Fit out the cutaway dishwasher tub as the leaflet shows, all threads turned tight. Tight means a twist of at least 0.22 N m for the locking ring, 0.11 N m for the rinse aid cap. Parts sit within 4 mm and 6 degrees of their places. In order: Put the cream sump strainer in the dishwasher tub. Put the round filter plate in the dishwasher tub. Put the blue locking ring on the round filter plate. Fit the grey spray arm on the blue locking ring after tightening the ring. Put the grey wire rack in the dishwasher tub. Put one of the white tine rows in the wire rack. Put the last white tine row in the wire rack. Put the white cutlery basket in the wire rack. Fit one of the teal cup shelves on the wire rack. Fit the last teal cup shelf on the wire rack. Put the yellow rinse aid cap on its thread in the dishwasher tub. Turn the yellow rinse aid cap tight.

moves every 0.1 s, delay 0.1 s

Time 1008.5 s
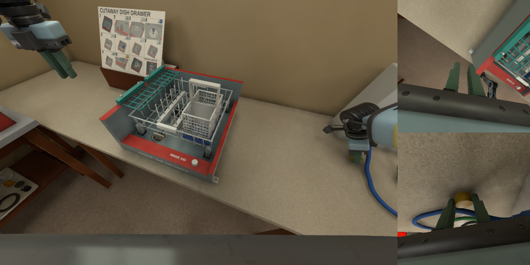C550 R664625317547582467557500582033e630546266 L400553351500600499600500502016e384521279

R497500502500500500517
hold
hold
hold
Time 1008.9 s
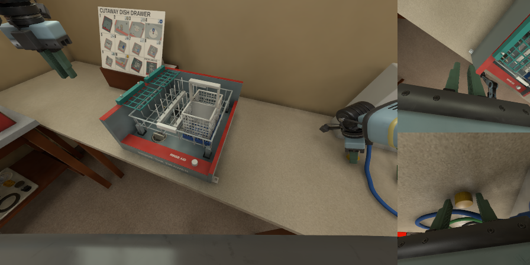C550 R663625318547582467557500582050e629546268 L400553351500600499600500502016e384521279

R500500500500500501500
R501500500504500505500
R501500500508500511500
R501500499511500516500
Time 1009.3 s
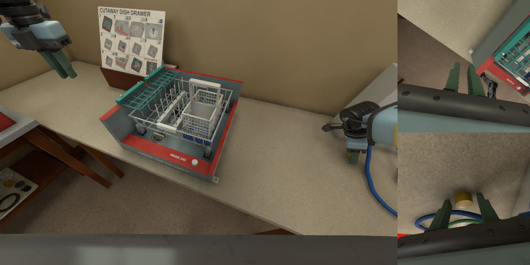C550 R663625318542586470558500582050e630546266 L400553350501600499600499502016e384521279

R501500499513499518500
R501501500513499519500
R500501500513500519500
R501501499512500517500
